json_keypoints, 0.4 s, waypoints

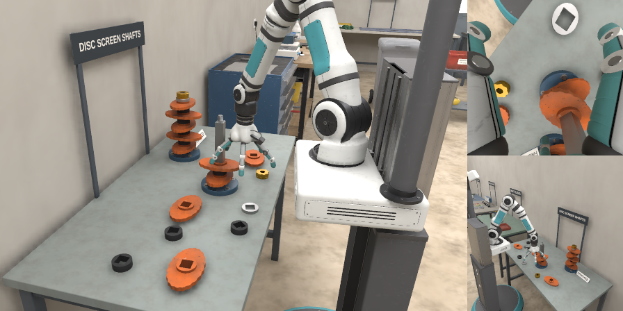R 337 -274 121, 1 0 -100, 97 -24 2, 158, tips 0 -112 131, 105 -34 133, 66 90 133, -65 91 133, -106 -35 133. Base. Camera 215 965 703, 11 -91 -41, -99 -14 2
{"arm": {"points": [335.6, -273.1, 241.2, 251.0, -251.8, 119.8, 423.7, -295.3, 122.5], "thumb": [0.0, -112.0, 131.4], "index": [105.4, -34.1, 133.2], "middle": [66.0, 90.2, 132.6], "ring": [-65.3, 90.6, 132.7], "little": [-106.1, -34.5, 132.8]}, "base": [0.0, 0.0, 0.000]}

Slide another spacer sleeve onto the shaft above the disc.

{"arm": {"points": [327.3, -188.9, 281.9, 253.8, -147.3, 158.6, 410.8, -231.1, 165.4], "thumb": [0.0, -105.1, 137.0], "index": [98.3, -32.3, 138.1], "middle": [62.2, 84.9, 136.7], "ring": [-61.7, 83.9, 137.6], "little": [-99.3, -32.4, 136.6]}}
